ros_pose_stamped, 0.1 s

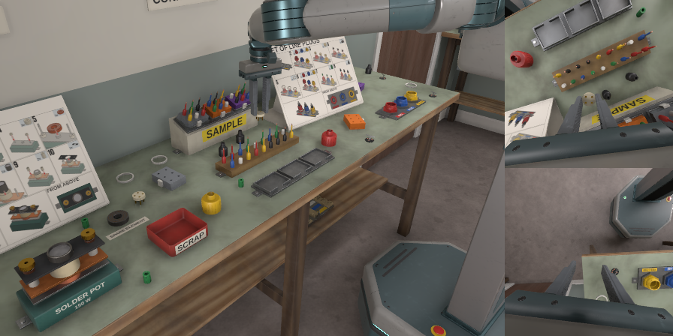R 339 -520 126, 0 0 -100, 12 99 0, 62. L 575 425 115, 0 1 -100, 19 98 1, 32. Base. Camera -352 1273 651, 64 -57 -52, -66 -75 0
right_pose: {position: {x: 0.3390, y: -0.5196, z: 0.1258}, orientation: {x: -0.060, y: -0.998, z: -0.002, w: 0.000}}
right_gripper: {position: 0.0621}
left_pose: {position: {x: 0.5753, y: 0.4251, z: 0.1147}, orientation: {x: 0.096, y: 0.995, z: 0.003, w: 0.001}}
left_gripper: {position: 0.0316}
base: {forward: 0.0000, left: 0.0000, turn_left: 0.000}

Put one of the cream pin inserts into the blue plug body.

right_pose: {position: {x: 0.3391, y: -0.5197, z: 0.1257}, orientation: {x: -0.060, y: -0.998, z: -0.002, w: 0.000}}
left_pose: {position: {x: 0.5704, y: 0.3514, z: 0.1109}, orientation: {x: 0.070, y: 0.998, z: 0.003, w: 0.000}}
left_gripper: {position: 0.0286}
